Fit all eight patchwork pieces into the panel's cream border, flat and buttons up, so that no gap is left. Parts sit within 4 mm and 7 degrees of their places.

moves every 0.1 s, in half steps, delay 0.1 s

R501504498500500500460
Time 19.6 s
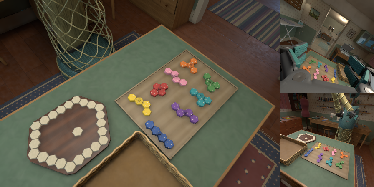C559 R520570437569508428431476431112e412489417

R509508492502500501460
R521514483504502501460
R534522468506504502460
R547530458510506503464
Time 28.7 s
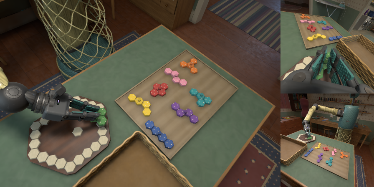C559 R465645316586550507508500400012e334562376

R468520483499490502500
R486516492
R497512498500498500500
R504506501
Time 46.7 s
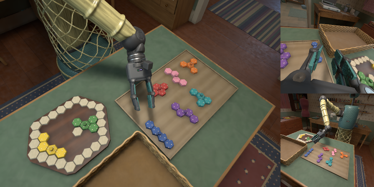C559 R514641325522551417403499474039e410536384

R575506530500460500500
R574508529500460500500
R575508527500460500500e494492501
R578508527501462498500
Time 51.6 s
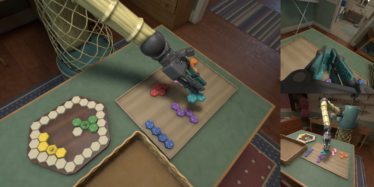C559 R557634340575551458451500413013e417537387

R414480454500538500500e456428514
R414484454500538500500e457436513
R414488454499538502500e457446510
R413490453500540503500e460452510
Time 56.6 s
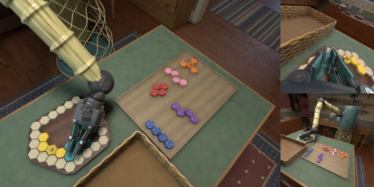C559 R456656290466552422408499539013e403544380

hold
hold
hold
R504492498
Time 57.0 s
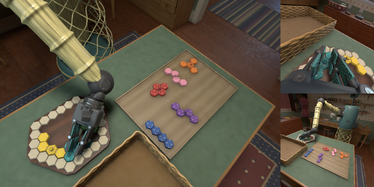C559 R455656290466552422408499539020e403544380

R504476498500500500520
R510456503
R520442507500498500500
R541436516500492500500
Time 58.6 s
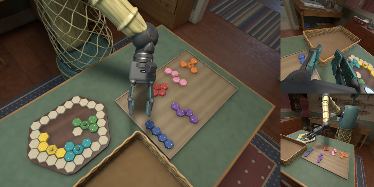C559 R510628314497552415400499503040e422528393

R602518538500478500500e539496525
R602524538498480499500
R602530538498480499500
R598540533500480500500
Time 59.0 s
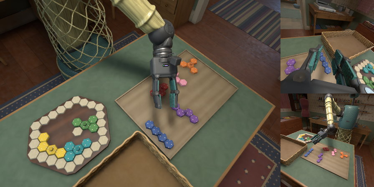C559 R534632323512552415401500486040e437534398

R592552528500480500500
R579560522500482500500
R560562513500488500500
R539556505500492500500
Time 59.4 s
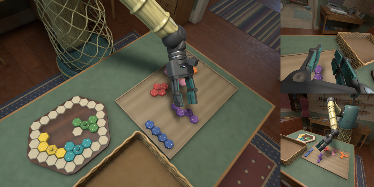C559 R551641329522552417403499474040e445543400

R521548499
R509532495
R504522495
R502512497
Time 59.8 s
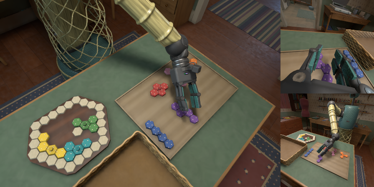C559 R556650330525552418404499471040e450551401

hold
hold
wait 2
R502516497
R504528498
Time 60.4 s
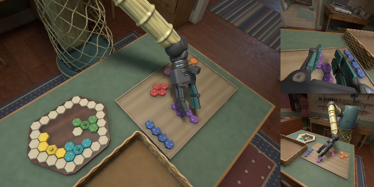C559 R556651330525552418404499471040e450552401

R504534498500498500500
R504530498
R501520498
R501514498
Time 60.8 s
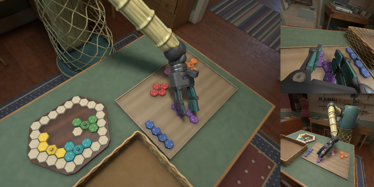C559 R556657329526552418405500470040e451555401

hold
hold
R503504500500500500470
hold
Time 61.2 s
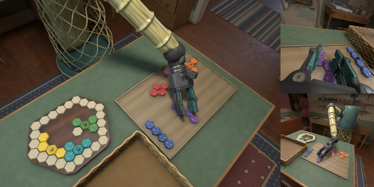C559 R556658329526552418405500470040e451556401

hold
hold
R502504497500500500495
hold
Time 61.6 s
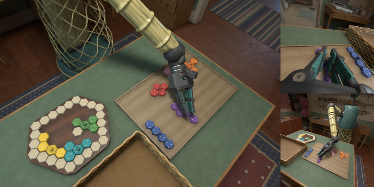C559 R556658330526551418405500470013e451556401

hold
R503506500
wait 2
R501488498e490458503
R501470498
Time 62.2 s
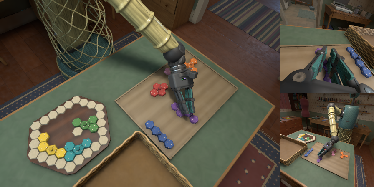C559 R556658330526551418405500470013e451556401

R495448496
R483436492500498500500
R463426486502492501500
R443424482502488501500
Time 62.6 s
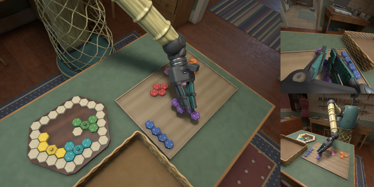C559 R553645329527551418405500468013e447547401

R427432477500484500500
R417446474500482500500
R411460472502482501500
R406466471503480500500e365436469
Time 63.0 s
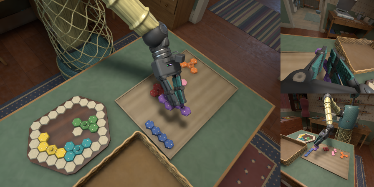C559 R537631324537551422410500457013e428531394

R402474470502480501500
R398482469502480501500
R399492468500478500500
R397498466500478500500
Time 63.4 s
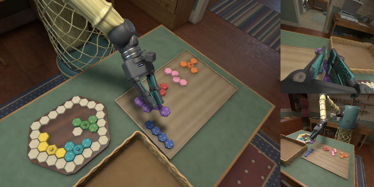C559 R515624318547551429417500445013e402523388

R399504468502478501500
R399508470502478501500e347508486
R399514470500478500500e346520490
R399520468501478498500e348530494
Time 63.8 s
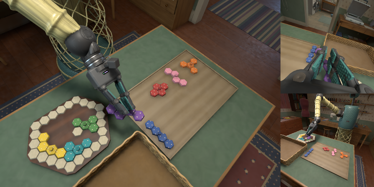C559 R493624312558552437427500432013e373525382

R400530466500478500500
R405538470500480500500
R408550472500482500500
R417558474500482500500
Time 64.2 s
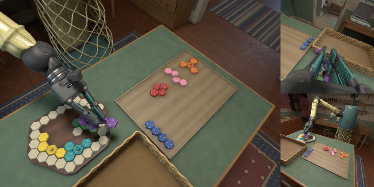C559 R471630305567551447438500422013e347535380

R436564478502486501500
R455564483500490500500
R477554490500494500500
R491542495
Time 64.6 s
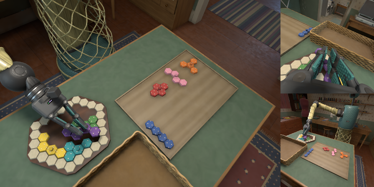C559 R457644301572552454446501416013e330553379

R500526500
R503516502
hold
R506502502
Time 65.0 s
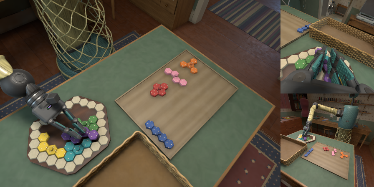C559 R456648301572552454446501416013e329556379

hold
hold
hold
hold
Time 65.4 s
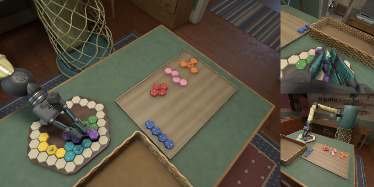C559 R457648301572552454446500416013e330556379

hold
hold
hold
hold
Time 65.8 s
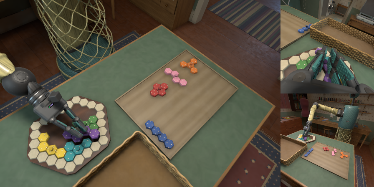C559 R458647302572552454446500416013e329556379

R496508495
R496506495
R500504497
hold
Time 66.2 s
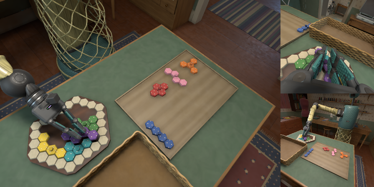C559 R456648301572552454446501416013e329557379

hold
hold
hold
R506506499
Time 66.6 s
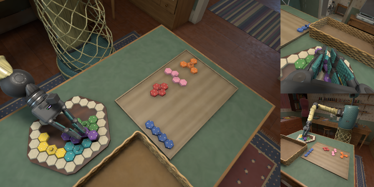C559 R456648301572552454446501416013e329557379

R507510500
R506514499
R501516498
R500516497498500499500
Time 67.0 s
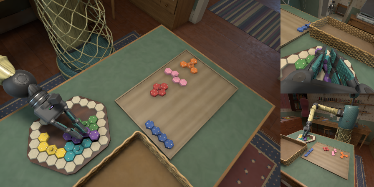C559 R457650301572552454446500416013e329558379

R500516497
R501516496
R501516496
R503514500
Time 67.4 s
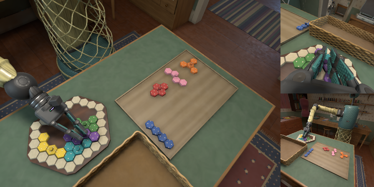C559 R457653301572551454446500416013e328562378

R502514501
R504512501
R506510499
R504508498
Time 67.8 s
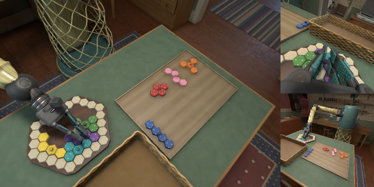C559 R457655301572551454446500416013e328564378

hold
hold
R503506500500500500510
R503506500500500500507
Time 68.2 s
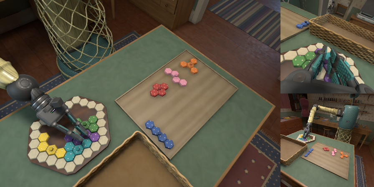C559 R457655301572551454446500416013e328564378

hold
hold
R501498498
R501482498
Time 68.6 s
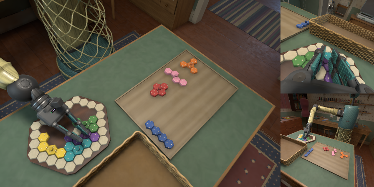C559 R457655301572551454446500416020e328565378

R506462499499500502520
R513442500499502502500
R523428503502510501500
R542418507502520501500e533394516
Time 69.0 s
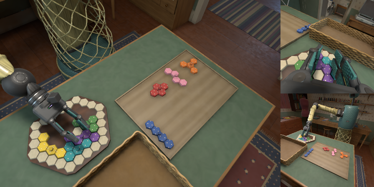C559 R458643301571551452444501417040e331553379

R558414509499528502500e557382518
R571426512499534502500e578392517
R579440512499538502500e591406517
R580456511500540503500e596424516
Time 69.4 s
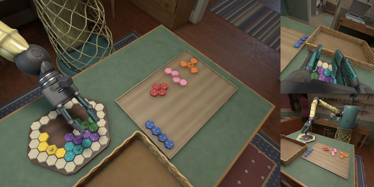C559 R469629302561551439429501430040e344536381

R578468510500540503500e601438517
R575480507500540500500e602452518
R573488503500540500500
R568500497500540500500
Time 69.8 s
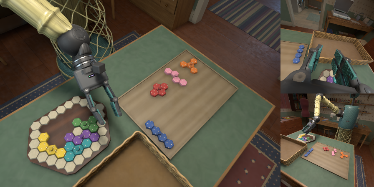C559 R486622306541551424412500453040e371523383

R566506496500540500500
R573510503500540500500
R578510510499540502500
R578518507499540502500
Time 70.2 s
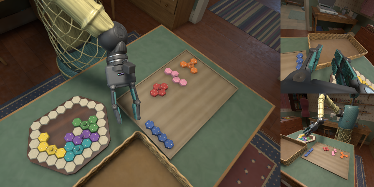C559 R502622306515551415401500483040e405523389

R576528503500540500500
R576540503500538500500
R576548503500538500500
R574562502500538500500
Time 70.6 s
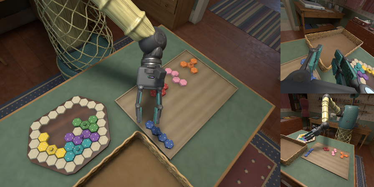C559 R515628307493552415400500508040e425532392

R566576500500534500500
R548582497499524502500
R532574494497514500500
R516558495498508499500
